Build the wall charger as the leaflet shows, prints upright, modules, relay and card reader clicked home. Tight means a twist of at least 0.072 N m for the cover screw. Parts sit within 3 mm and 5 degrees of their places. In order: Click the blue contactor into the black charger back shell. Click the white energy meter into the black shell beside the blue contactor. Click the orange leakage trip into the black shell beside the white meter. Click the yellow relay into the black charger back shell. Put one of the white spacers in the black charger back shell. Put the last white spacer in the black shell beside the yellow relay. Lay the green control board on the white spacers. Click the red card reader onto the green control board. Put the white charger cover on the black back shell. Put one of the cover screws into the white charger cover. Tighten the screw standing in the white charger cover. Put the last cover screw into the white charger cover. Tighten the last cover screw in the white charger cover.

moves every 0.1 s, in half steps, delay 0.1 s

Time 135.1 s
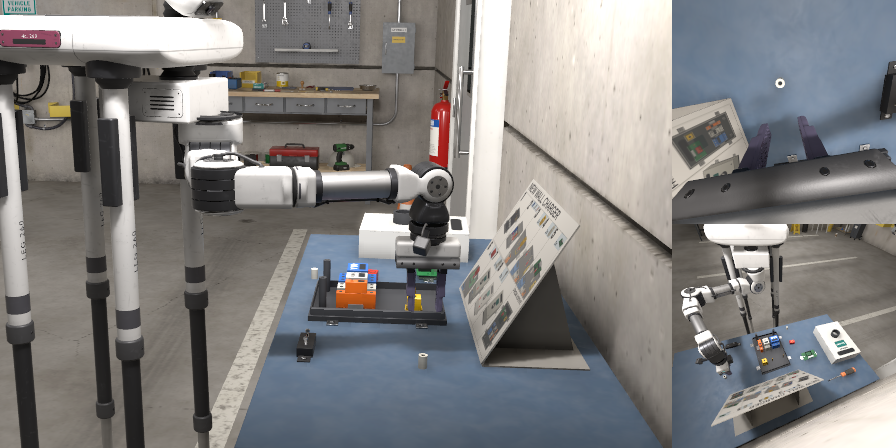C514 R541622581499600501400499501039e452564571

R499560448
R502560472
R501544492
R500524500
hold
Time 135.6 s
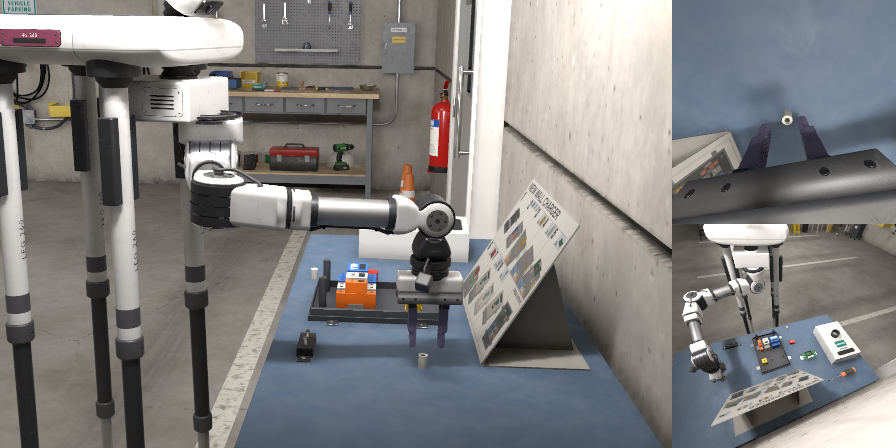C514 R541635572499600501400499500039e452570570

hold
hold
R496510501
R491520502499498498497
R491524502
R498520501
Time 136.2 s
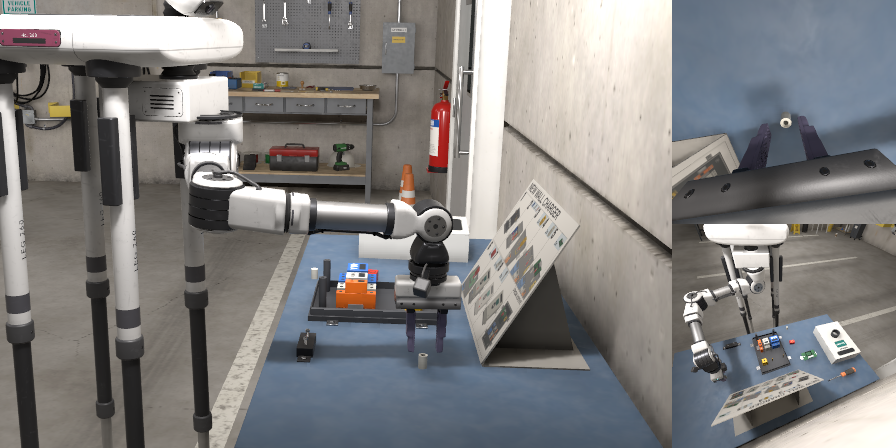C514 R540637572500600500400500500039e451571570

R500520500500500500494
R500520500
R500514500
hold
hold
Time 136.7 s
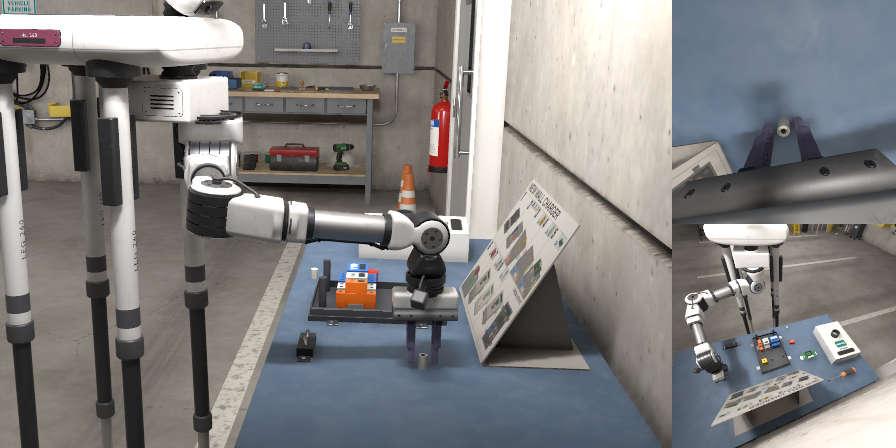C514 R539642572500600500400500500030e450574570

R500500500500500500482
hold
hold
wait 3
R500484500
R500466503
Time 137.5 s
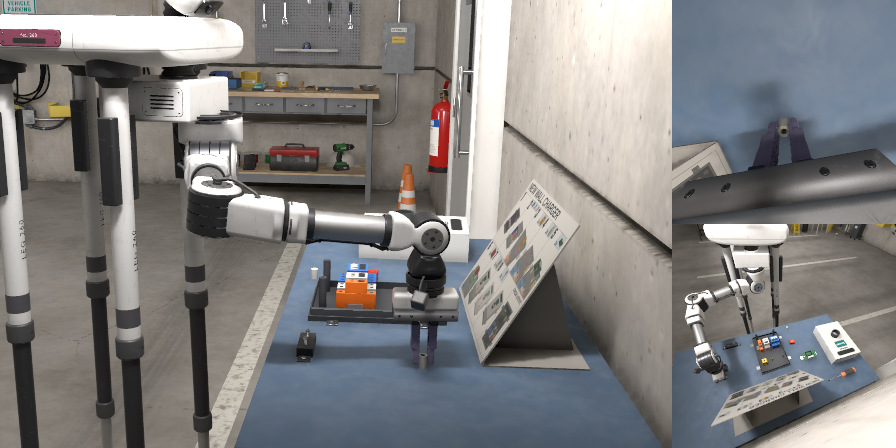C514 R539642572500600500400500500015e450573570

R499440513
R501426529500502500500
R503440562
R503466592
R505484608501502502500e526496505
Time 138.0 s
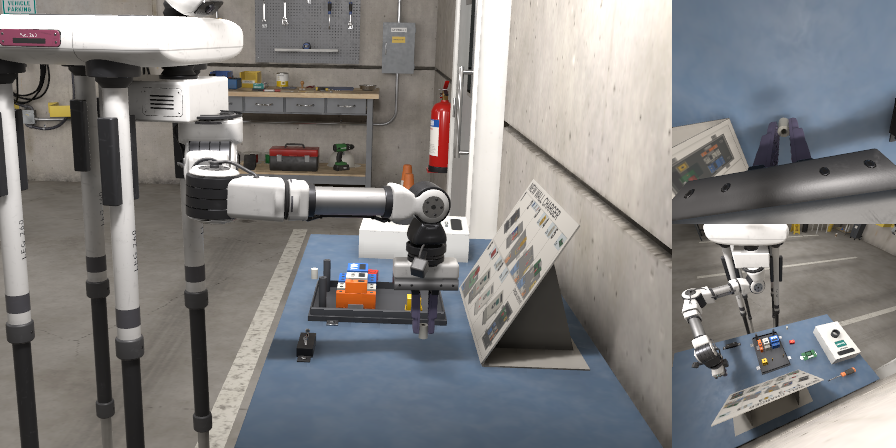C514 R540628578500600500400500501015e450566570

R504488611
R504490611
R504488611500502500500
R504488611
R504490611
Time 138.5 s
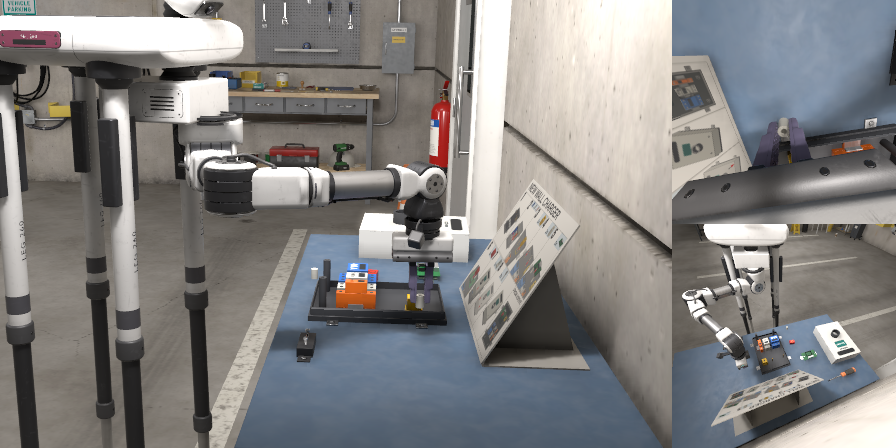C514 R541625607500600499400500502015e459564572

R504490611503502500500
R504490611e562502524
R504488611
R506490610500502500500
R503494609
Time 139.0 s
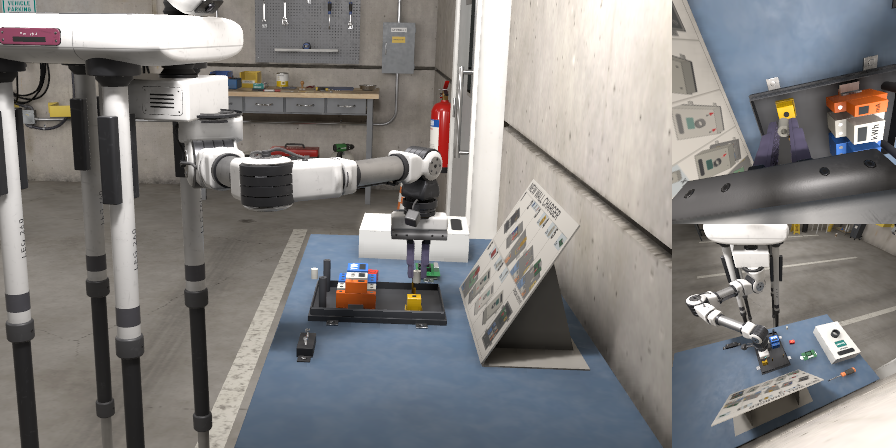C514 R542622635500600500400500503015e474563578

R504496606
R504508596502502499500
R503524582
R502534553
R501534524
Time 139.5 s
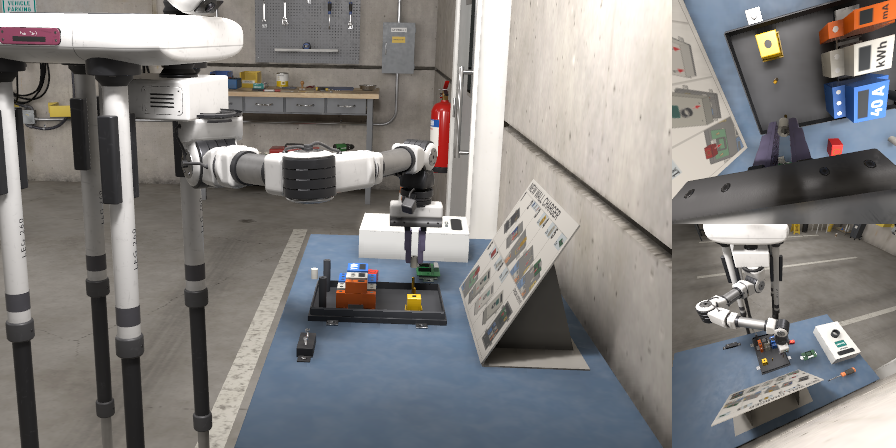C514 R544624662500600500400500505015e492563590

R501524504
hold
hold
hold
R500508497
